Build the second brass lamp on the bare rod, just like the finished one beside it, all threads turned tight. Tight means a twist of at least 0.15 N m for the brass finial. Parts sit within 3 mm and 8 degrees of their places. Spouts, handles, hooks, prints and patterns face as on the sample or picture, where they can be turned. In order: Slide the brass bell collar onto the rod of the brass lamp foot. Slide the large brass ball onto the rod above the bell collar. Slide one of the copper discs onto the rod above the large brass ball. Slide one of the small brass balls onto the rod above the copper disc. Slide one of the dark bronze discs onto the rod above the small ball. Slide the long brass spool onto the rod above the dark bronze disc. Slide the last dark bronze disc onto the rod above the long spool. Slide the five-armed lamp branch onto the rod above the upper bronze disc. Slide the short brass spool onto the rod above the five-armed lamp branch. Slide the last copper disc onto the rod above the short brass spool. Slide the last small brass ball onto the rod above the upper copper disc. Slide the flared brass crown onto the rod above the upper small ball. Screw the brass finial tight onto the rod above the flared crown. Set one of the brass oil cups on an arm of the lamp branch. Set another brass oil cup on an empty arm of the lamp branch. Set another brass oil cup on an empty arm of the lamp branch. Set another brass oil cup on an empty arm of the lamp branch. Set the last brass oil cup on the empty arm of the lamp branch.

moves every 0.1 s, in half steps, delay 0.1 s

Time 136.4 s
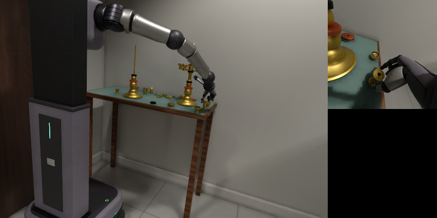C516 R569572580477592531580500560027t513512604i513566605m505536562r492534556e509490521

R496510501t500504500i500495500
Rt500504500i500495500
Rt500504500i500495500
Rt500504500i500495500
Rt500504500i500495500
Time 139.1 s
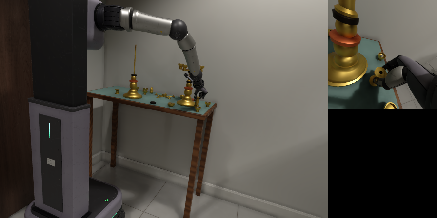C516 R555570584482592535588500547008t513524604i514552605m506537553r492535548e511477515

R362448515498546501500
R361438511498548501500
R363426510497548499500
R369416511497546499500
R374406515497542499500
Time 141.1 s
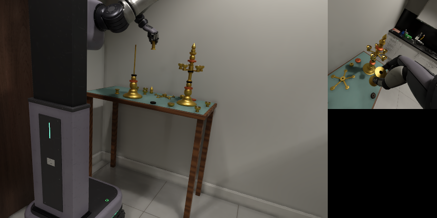C516 R480490612516592536592499462008t514524604i514552605m506537553r492536547e486427545

R372462554500524500500e383480584
R379480547500522500500e388490573
R402498534500516500500e409500558
R430508522500512500500
R461508510
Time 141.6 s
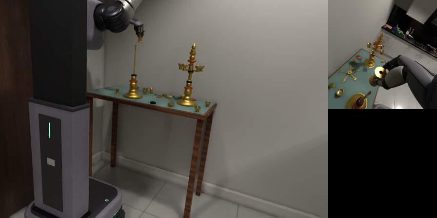C516 R456483623521592533585499448008t514524604i514552605m506537553r492536547e465424560

hold
hold
hold
hold
hold
hold
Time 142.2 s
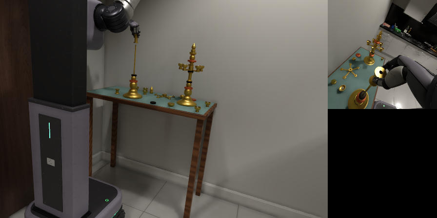C516 R452484625522592532584500445008t514524604i514552605m506537553r492536547e461425563

R499498498
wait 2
R498502497
R499508496
R499512496
R501516497
R499522498
R499530498
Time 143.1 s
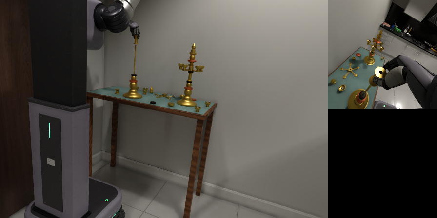C516 R452486624522592532584500445008t514524604i514552605m506537553r492536547e461425564

R496546498
R496562498
R497574499
R499584498
R499598498
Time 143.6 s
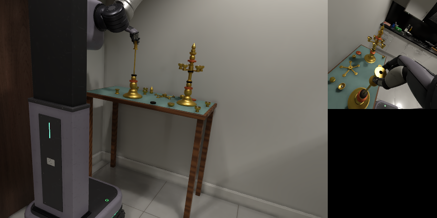C516 R452496624522592532584499445008t514524604i514552605m506537553r492536547e461429567

R499614498
R499626498
R499630498
R499622498
R499606498501500502500t501513496i501488496
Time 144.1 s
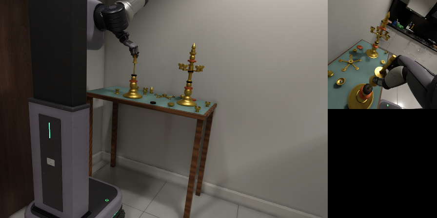C516 R452519625522592532584499445008t514524604i514552605m506537553r492536547e460439575

R499578498t500504499i500496499
R498554497t500499500i500501500
Rt500498500i501502500
Rt500497500i501503500
Rt500496500i500504500
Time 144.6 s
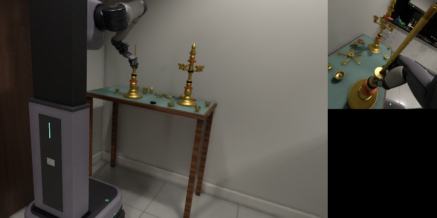C516 R452535625521592533584500445011t513522605i513554605m506537553r492536547e459448580

R499500498t500491500i500510500m500499504r500499504
Rt499493500i499509500m500500505r500498505
Rm500500505r500498507
Rm500500505
R499498491t500496500i500504500m500500504r500500503
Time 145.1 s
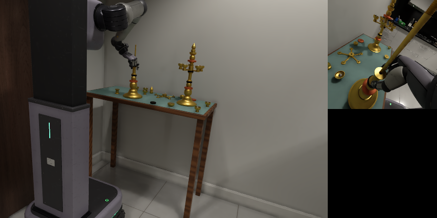C516 R452536624521592533584500445024t513514605i513564605m506537558r492534552e459449580

R497492468t500493500i500508500m500500503r500500502
R501490438i500507500
R513494403
R531504383
R556522381
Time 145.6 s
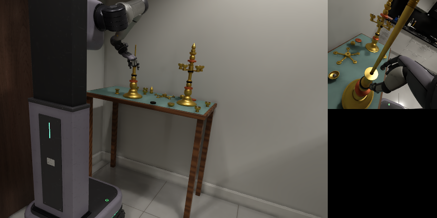C516 R452535617521592533584500445034t513507605i513572605m506537562r492534555e461445577

R576542392497500499500
R589562414
R595580434
R595596451498500501500
R592606461498500501500
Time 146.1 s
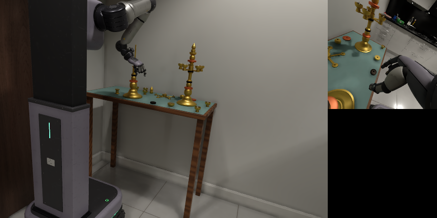C516 R467544597521592532584500445035t513507605i513572605m506537562r492534555e472444572

R587612464
R579614467
R566612469
R551604475
R532586483
